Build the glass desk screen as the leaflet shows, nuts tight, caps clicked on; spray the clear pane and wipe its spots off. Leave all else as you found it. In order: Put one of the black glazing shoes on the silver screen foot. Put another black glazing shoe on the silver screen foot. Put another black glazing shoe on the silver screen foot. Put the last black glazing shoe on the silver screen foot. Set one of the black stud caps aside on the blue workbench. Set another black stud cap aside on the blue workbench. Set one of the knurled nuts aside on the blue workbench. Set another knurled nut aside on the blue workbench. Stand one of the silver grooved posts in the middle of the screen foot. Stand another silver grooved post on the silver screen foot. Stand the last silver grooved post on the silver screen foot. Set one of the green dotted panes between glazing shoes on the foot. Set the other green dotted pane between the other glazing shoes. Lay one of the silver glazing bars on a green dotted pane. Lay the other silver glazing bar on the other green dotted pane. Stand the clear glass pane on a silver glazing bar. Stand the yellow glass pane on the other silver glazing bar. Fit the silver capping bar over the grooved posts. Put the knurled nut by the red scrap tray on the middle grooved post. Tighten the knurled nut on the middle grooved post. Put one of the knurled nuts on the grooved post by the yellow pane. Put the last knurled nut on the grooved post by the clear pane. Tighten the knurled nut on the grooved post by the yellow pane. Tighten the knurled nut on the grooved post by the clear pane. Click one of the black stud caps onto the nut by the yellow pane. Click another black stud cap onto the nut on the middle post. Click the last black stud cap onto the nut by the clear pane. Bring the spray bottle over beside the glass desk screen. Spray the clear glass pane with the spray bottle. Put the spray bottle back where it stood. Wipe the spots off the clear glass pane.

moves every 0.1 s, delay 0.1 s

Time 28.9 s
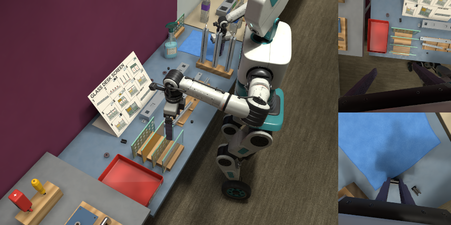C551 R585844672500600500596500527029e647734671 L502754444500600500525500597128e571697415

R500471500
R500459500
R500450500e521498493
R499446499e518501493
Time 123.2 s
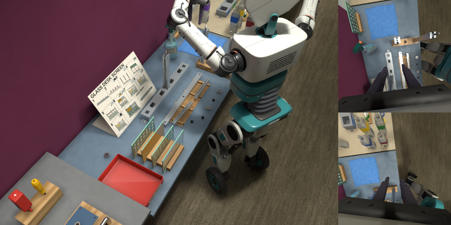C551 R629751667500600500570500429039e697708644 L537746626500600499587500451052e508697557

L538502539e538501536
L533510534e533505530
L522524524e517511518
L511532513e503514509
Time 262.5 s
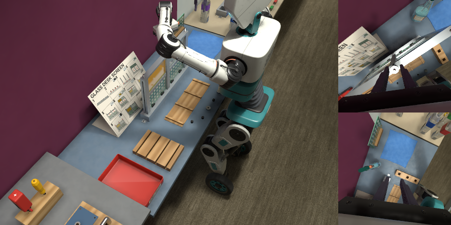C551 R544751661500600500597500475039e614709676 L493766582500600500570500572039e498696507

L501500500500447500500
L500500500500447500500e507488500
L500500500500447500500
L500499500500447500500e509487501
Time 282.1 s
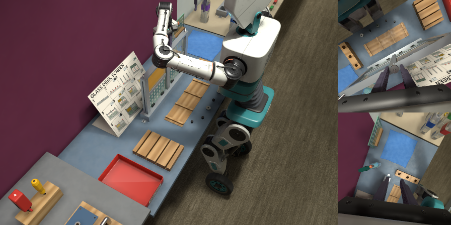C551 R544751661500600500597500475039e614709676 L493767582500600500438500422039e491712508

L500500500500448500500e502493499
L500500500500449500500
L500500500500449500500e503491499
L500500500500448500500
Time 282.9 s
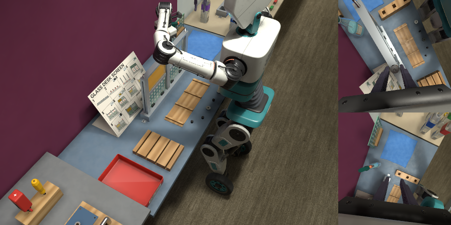C551 R544751661500600500597500475039e614709676 L493767582500600500578500438039e493705507

L500500500500448500500e504490500
L500500500500449500500
L500499500500452500500
L500500500500470500500
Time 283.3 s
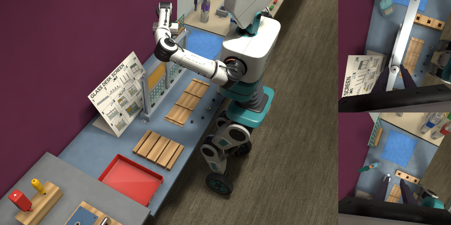C551 R544751661500600500597500475039e614709676 L494767582500600500600500509039e495702507

L500500500500489500500
hold
L500500500500501500461
hold
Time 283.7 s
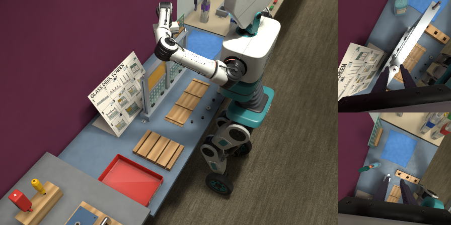C551 R544751661500600500597500475039e614709676 L494767582500600500598500518039e495701507

hold
hold
hold
hold
L500500500500521500500e499501500
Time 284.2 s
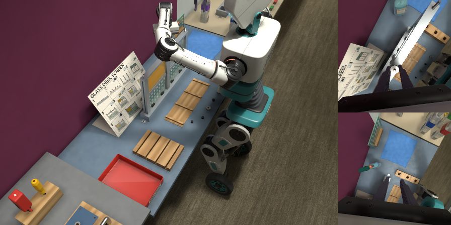C551 R544751661500600500597500475039e614709676 L493767582500600500598500518029e495701507

L500500500500543500500
L500500500500550500500e497507501
L500500500500551500500
L500500500500551500500
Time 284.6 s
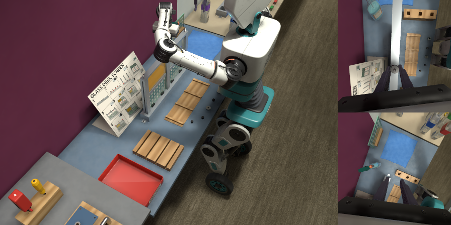C551 R544751661500600500597500475039e614709676 L493767582500600500587500450029e494704507

L500500500500551500500e497507502
L500500500500551500500
L500500500500549500500
L500500500500537500500e499504501
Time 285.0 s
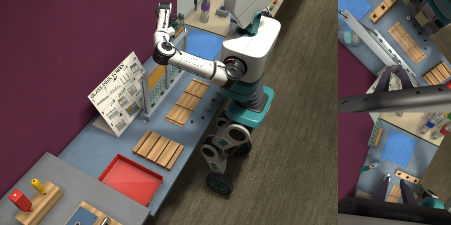C551 R544751661500600500597500475039e614708676 L493767582500600500530500405029e492708507

L500500500500496500500
hold
hold
hold
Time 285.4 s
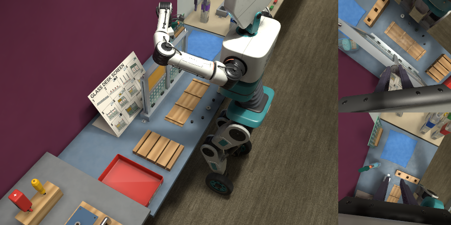C551 R544751661500600500597500475039e614709676 L493767582500600500533500405028e492708507

hold
L500500500500499500511
hold
hold
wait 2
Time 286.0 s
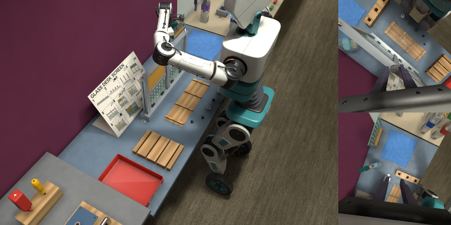C551 R544751661500600500597500475039e614709676 L493767582500600500533500406039e492708507

L500496500
L500491500
L500483500
L500476500
L500478500
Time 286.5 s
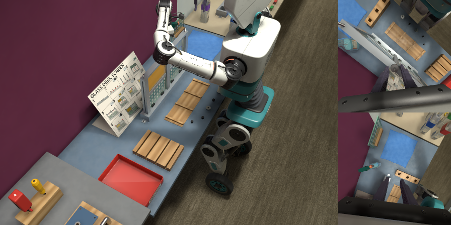C551 R544751661500600500597500475039e614709676 L493763582500600500533500406039e493706507

L500485500
L500492500
hold
L500500500
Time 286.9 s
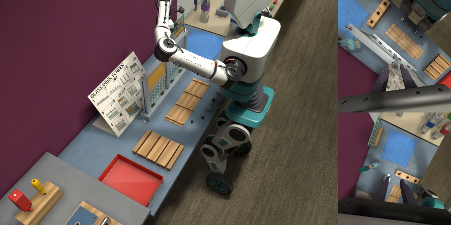C551 R544751661500600500597500475039e614709676 L493755582500600500533500406039e494703508

hold
L500500500
B493500500
B479500500
B463500500
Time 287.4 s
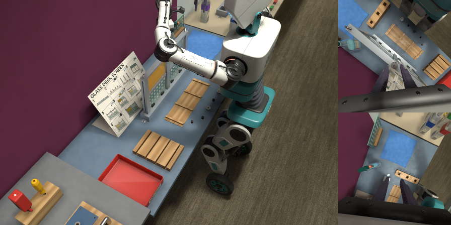C551 R546751661500600499597499475039e614709676 L495756581500600500533500406039e495703508

B453500500
B453500499
B461500499
B475500500
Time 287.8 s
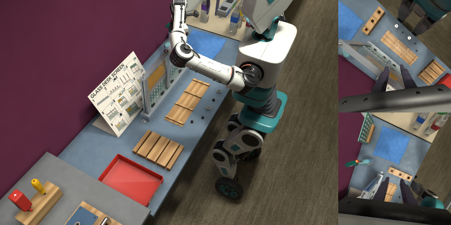C551 R564751651500600500597500475039e630709667 L513755572500600500533500406039e511703499

B490500500
hold
hold
hold
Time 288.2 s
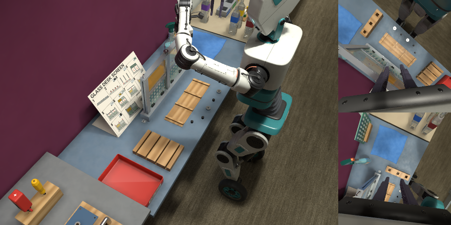C551 R567751649500600500597500475039e637709664 L516755570500600500533500406039e517703496

hold
hold
hold
L503505498500498500511
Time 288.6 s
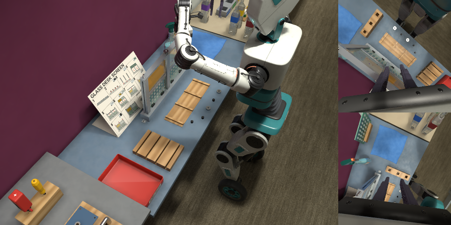C551 R567751649500600500597500475039e636709664 L516755570500600500533500406039e516703496

L507512496500496500500
L513522492500494500500
L519531489500491500500
L523538487500488500500
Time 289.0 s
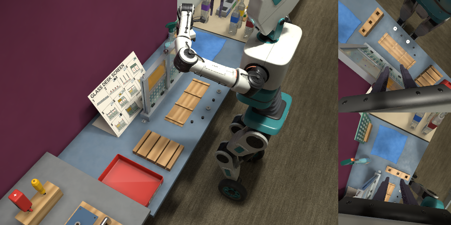C551 R567751649500600500597500475039e636709664 L521764566499600500542500409050e515707492

L526542486500487499500e495512487
L527543485500486499500e496511490
L527543485500486500500e496512493
L526543485500487500500e496514495
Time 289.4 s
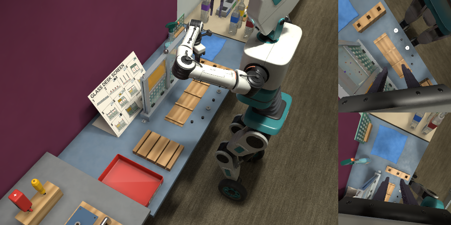C551 R567751649500600500597500475039e636709664 L531781561500600500558500418050e513711488

L526544485500487499500e496516497
L526543485500486499500e497517502
L527543486500486499500e497518505
L527543486500487500500
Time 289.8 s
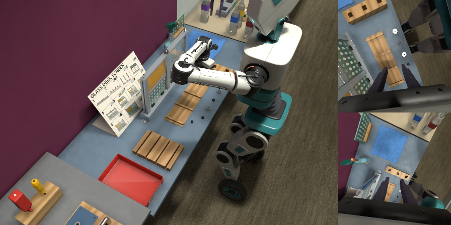C551 R567751649500600500597500475039e636709664 L543800554500600500573500432050e511717488

L526543485500487500500
L524544486500488499500
L521546488500489499500
L514545492500493500500
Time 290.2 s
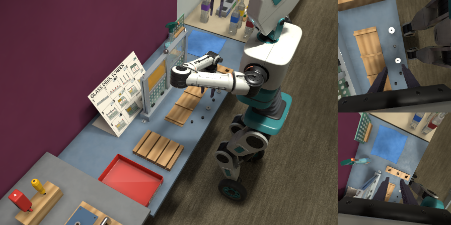C551 R567751649500600500597500475039e636709664 L555822548500600500586500449050e510731492

L507541496500497500500e501523509
L502530499e501515506
L500518500e501511502
L500508500
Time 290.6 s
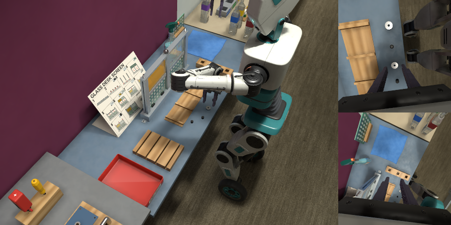C551 R567751649500600500597500475039e636709664 L557836547500600500587500451050e511739495

hold
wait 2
L500504500
L500510500
L500517500
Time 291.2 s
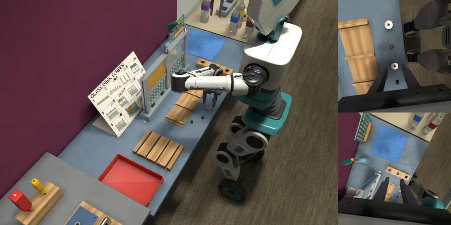C551 R567751649500600500597500475039e636709664 L557838547500600500587500451050e511741495

L499521500
L500518499
L500512499
L500506500
